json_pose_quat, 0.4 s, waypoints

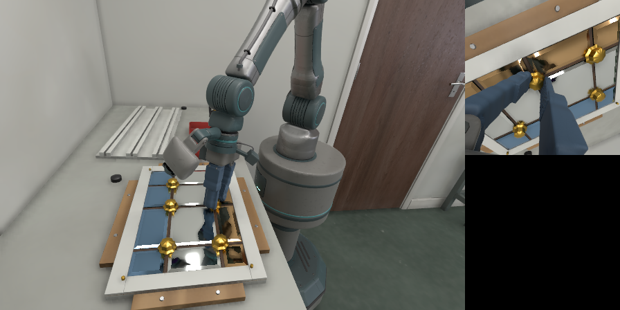R 393 362 33, 13 15 -98, 60 77 20, 22. Base. Camera 440 808 405, -17 -86 -48, -99 15 8
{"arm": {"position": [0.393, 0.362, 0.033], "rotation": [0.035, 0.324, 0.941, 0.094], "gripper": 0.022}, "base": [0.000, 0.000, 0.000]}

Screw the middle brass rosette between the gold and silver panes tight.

{"arm": {"position": [0.394, 0.362, 0.033], "rotation": [0.038, 0.357, 0.929, 0.092], "gripper": 0.000}}
